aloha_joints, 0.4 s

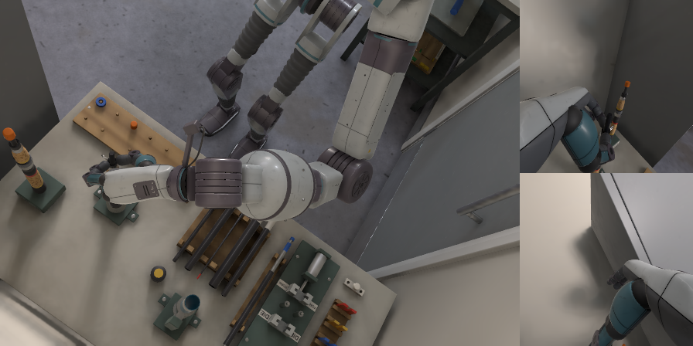R joints 90 62 -21 137 -121 78 -72, 585 -191 1483, 54 72 -43, 84 -48 25, 119, tips 21 -14 152, 30 130 154, 6 130 155. L joints 56 25 -21 107 62 -76 34, 718 30 1042, -18 -64 -74, -95 30 -3, 4, tips 24 -40 133, 27 -73 136, 9 -55 79. Torso joints 486. Camera 930 294 1957, -41 -4 -91, -62 74 25
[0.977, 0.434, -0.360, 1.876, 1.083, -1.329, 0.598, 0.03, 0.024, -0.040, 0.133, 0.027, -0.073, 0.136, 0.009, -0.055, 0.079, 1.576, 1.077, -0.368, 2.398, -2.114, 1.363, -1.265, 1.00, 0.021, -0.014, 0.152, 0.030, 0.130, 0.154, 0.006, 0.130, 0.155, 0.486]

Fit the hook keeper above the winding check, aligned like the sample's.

[0.977, 0.434, -0.361, 1.877, 1.082, -1.329, 0.599, 0.06, 0.024, -0.038, 0.133, 0.027, -0.074, 0.136, 0.009, -0.055, 0.079, 1.576, 1.078, -0.367, 2.398, -2.113, 1.363, -1.265, 1.00, 0.021, -0.014, 0.152, 0.030, 0.130, 0.154, 0.006, 0.130, 0.155, 0.486]
